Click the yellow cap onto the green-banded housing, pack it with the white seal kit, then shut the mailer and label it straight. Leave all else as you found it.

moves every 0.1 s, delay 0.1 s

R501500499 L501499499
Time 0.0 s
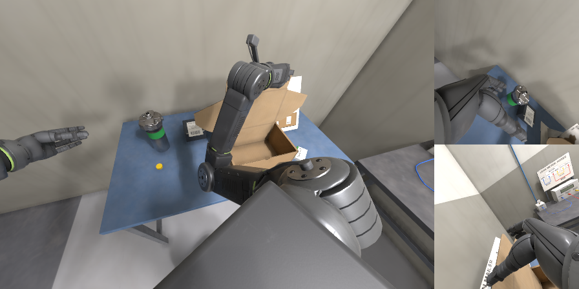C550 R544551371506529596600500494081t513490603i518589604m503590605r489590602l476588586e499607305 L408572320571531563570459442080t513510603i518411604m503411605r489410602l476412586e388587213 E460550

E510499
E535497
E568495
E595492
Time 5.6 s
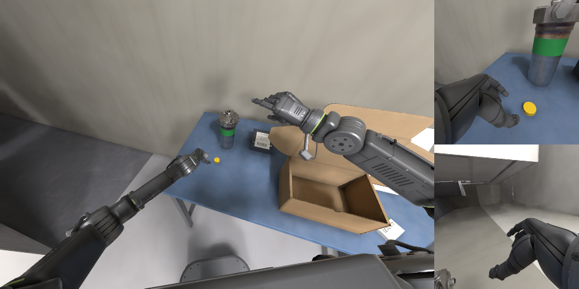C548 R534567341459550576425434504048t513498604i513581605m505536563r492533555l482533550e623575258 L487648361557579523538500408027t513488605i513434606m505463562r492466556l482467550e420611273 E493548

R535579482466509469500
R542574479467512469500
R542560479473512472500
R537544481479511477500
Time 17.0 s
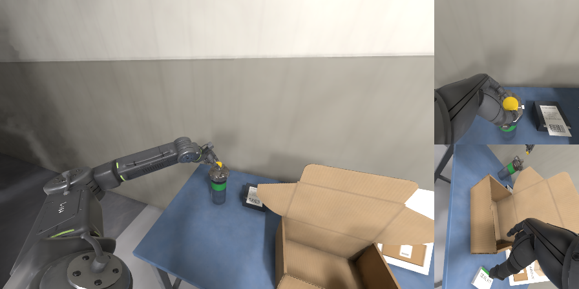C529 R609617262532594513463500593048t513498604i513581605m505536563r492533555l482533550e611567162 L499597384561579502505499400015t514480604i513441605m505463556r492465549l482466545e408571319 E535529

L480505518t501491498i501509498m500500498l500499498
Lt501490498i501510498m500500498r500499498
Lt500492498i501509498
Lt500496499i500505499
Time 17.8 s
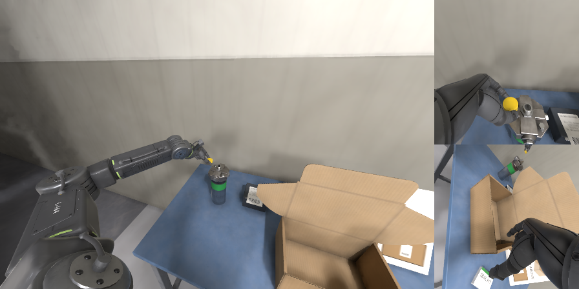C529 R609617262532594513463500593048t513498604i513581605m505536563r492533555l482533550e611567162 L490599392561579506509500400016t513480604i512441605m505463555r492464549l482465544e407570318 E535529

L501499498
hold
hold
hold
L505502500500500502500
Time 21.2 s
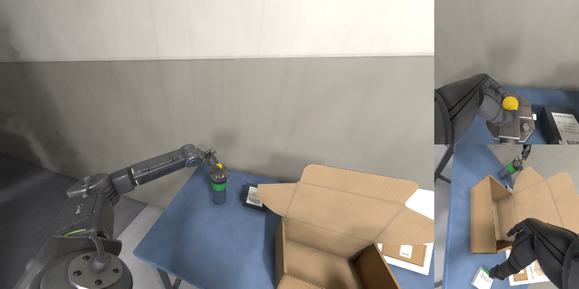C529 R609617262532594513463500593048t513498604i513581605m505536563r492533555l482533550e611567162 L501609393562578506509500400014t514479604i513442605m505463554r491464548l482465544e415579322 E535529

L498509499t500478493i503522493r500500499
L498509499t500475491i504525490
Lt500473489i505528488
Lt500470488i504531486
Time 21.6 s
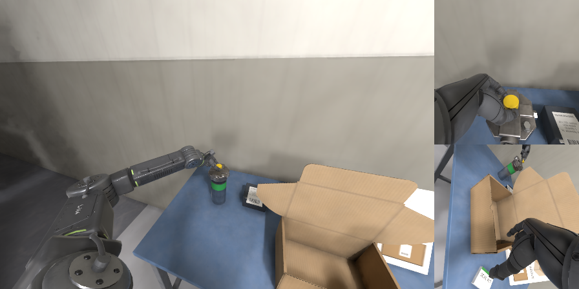C528 R609617262532594513463500593048t513498604i513581605m505536563r492533555l482533550e611567162 L501610394562578506509501400014t516478604i514442605m505462552r491464547l482465543e415580322 E535529

Lt499469486i502532484
Lt499469487
hold
hold
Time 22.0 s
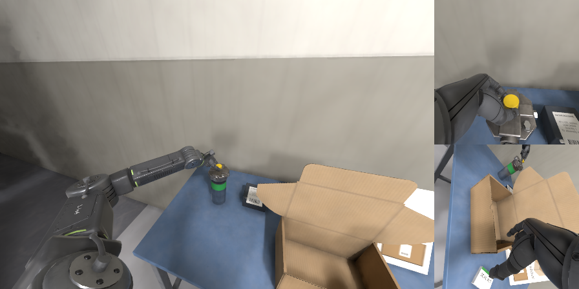C528 R609617262532594513463500593048t513498604i513581605m505536563r492533555l482533550e611567162 L501610394562578506509501400013t516478604i513443605m505462552r491464547l482465543e414580322 E535529

L499504499t497476491i504525490
L500503499t496482494i503519494
L500502499t495486496i502515496
L500500499t495489497i502513497
L500498499t496492498i501511498
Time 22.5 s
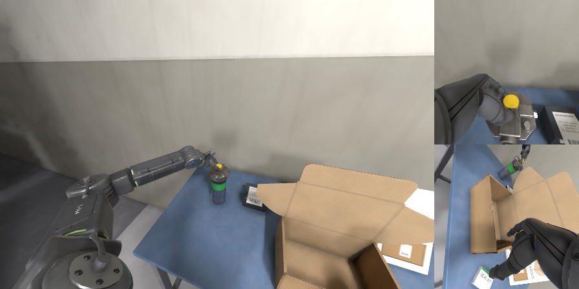C528 R609617262532594513463500593048t513498604i513581605m505536563r492533555l482533550e611567162 L501610394562578506509501400014t515479604i513442605m505462552r491464547l482465543e415580322 E535529

L499495499t496493498i501509498
L499493499t497494499i501508499
L498490498t498495499i501507498m500500501
L492486497m500501501r500500501l500500501
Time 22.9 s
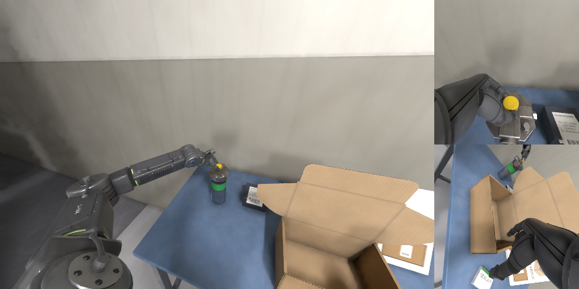C529 R609617262532594513463500593048t513498604i513581605m505536563r492533555l482533550e611567162 L501609393562579506509500400016t512480604i513442605m505462552r491464547l482465543e415579322 E535529

L486483497m500501502
L487487497t502496499i501506499
Lt502498500i500501500m500500502r500500501l501501501
L498499499t502499500i500501501
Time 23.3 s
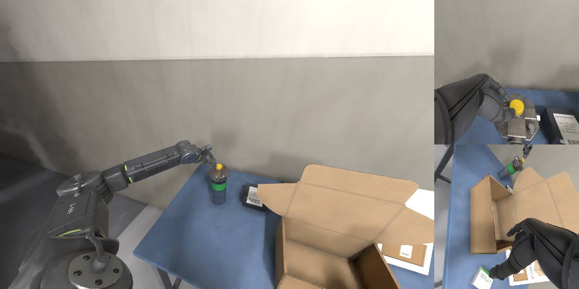C528 R609617262532594513463500593048t513498604i513581605m505536563r492533555l482533550e611567162 L497604393562578506509500400007t512475603i514448604m505463554r491464548l482465544e412576321 E535529

Lt501503501i499496501m500501507r500502507l501502506
Lt500503501m500501507
Li499496501 E498500
Lm500500502 E485502
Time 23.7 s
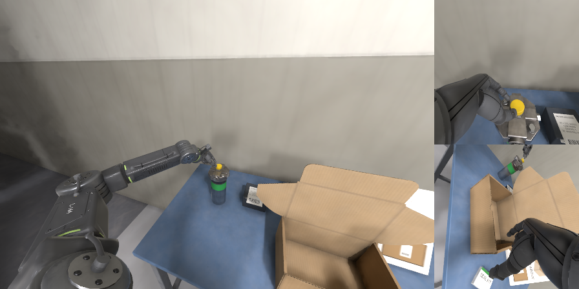C529 R609617262532594513463500593048t513498604i513581605m505536563r492533555l482533550e611567162 L497604393562578506509500400011t513477604i513444605m505464561r491466554l482467549e412576321 E535529

Lt500501500m500499501 E460507
E427514
E395520
E369525
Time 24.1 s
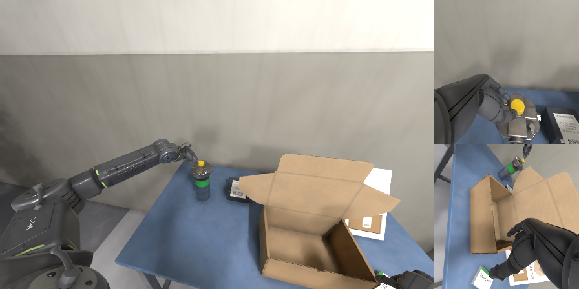C530 R601617282529594519446500584048t513498604i513581605m505536563r492533555l482533550e621566184 L467604390560578517527500404013t513478604i513443606m505463562r491466555l482467550e396575303 E525531

E352528
E345530
E350529
E365526
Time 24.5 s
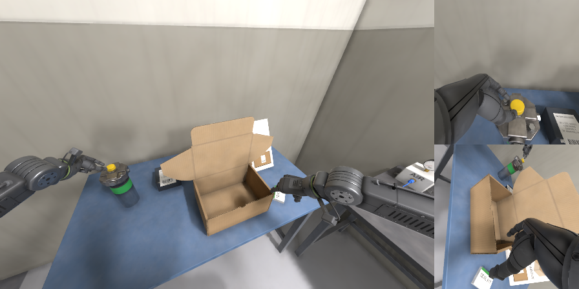C537 R551614332513594532407500538048t513498604i513581605m505536563r492533555l482533550e624563263 L379601342539578548578500437013t513479604i513443606m505463562r491466555l482467550e372572230 E489537

E390521
E422515
hold
hold
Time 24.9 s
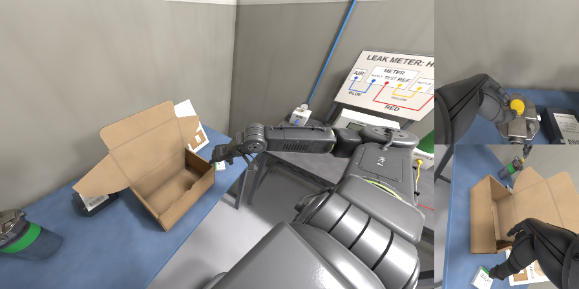C542 R500612344497594534400500493048t513498604i513581605m505536563r492533555l482533550e596562316 L341599278513578561598500478013t513479604i513443606m505463562r491466555l482467550e384571174 E463542

hold
hold
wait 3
Lt500501500i500498500
Lt500510502i500487500m499499506r500500502l500500501
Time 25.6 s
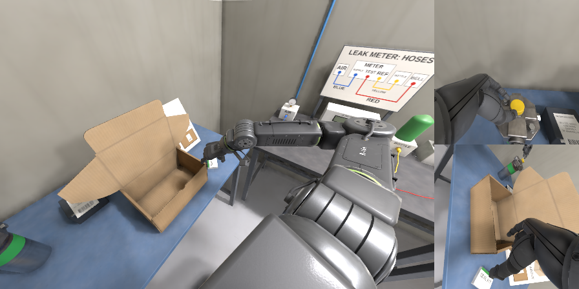C543 R495612345496594534401500489048t513498604i513581605m505536563r492533555l482533550e592561320 L340599271511578561598500482013t513479604i513443606m505463562r491466555l482467550e386571170 E461543

Lt498528500i501469496m498483527r499497518l500501510
Lt499542491i502458489m497451534r498469540l498489530
Lt500540485i502463487m499431522r495435535l494456536
Lt501528485i504478490m500444505r499432518l491432515
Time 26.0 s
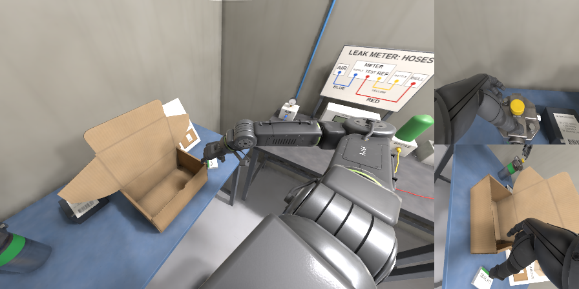C543 R495612345496594534401500489048t513498604i513581605m505536563r492533555l482533550e592561320 L340599271511578561598500482074t512510603i514408600m503437595r490456585l482466570e386570170 E461543

Lt501514490r500449495l492439493
Li503494496m500489496l498467484
Lt500503497i501496496m500494497r501490494l501489490
R504501503 L500501495501501500500t500496503i500505504m500502503r500503503l503500501
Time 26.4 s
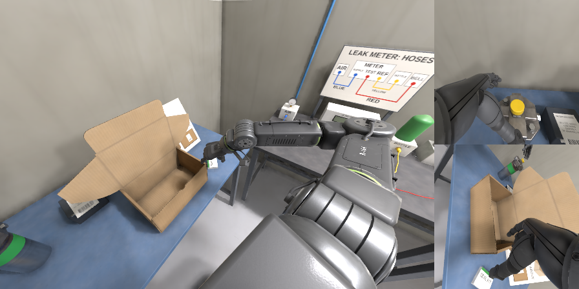C543 R495612345496594534401500489048t513498604i513581605m505536563r492533555l482533550e592561320 L340599271511578561598500482080t513530590i518392592m503392593r490393590l474399574e386571170 E461543

R511505513 L499504483503504500500t500491507m500510508r500510508l502506506
R519510525 L498509469506507499500t500489508i500511508
R525516536 L497513458510510499500t500492506i500506504m500505504r500505504l501504504
R526520543 L497517453513510499500t500497503i500502501m500500499r500502501
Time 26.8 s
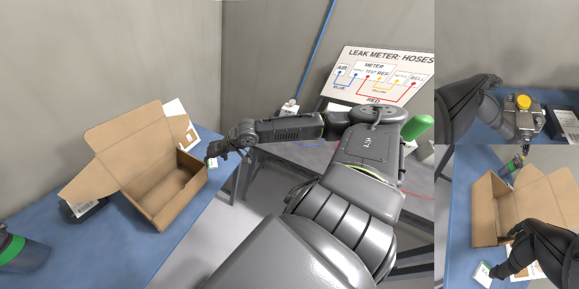C543 R499615350496594534401500489048t513498604i513581605m505536563r492533555l482533550e592552320 L339601265515576564597500477080t513522596i518400597m503400599r490400596l476404579e388567165 E461543

R517527545501500500500e503558496 L497519460516504500500t500496502i500505502m500503500l500501501
R506535542e496596493 L500521472518498500500t500504497i500501501m500502501l500501501
R495540536500499500500e484602494 L505522485519494499500t500500499
R486539529e472578499 L507522494518491499500t500493503i500503502m500502501
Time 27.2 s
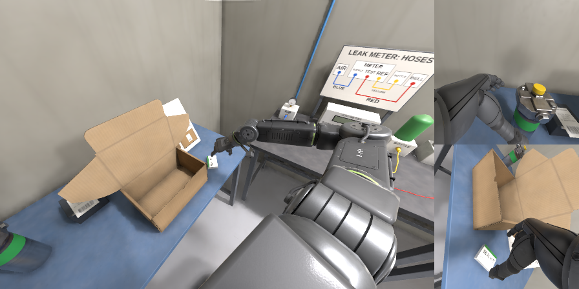C543 R504625366495594534401499488048t513498604i513581605m505536563r492533555l482533550e592564319 L338608253518562577596505473080t513520598i517403599m503402600r490401597l476404580e392556156 E461543

R481538524 L506523499517488499500t500501500i500499500m500500501
R479535521 L506524501516486499500t500497502i500502501m500501501
R480534520 L510528507520482499500t500503499i500498499m500499500
R482530518501499499500 L514533513525478498500
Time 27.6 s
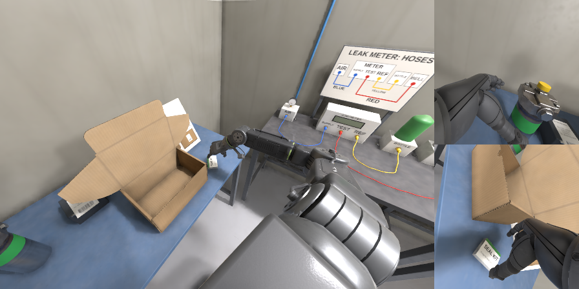C543 R498639375495594533401499487048t513498604i513581605m505536563r492533555l482533550e582588319 L340616253507544590599509488080t513518599i517404600m503402601r490401597l476404580e392559156 E461543

R488520511 L517538518528475498500
R493509505 L517538519529474498500
L516532517525477498500
R500499499 L513524513520482498500
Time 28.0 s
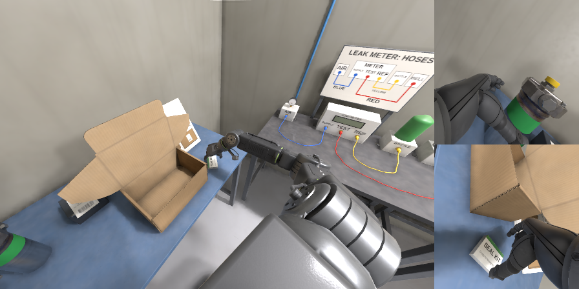C543 R494645379496594534401500486048t513498604i513581605m505536563r492533555l482533550e574595321 L345628259480513597598505520080t513519599i517402599m503402600r490401597l476404580e393580162 E461543

L508514509512490499500
hold
hold
hold
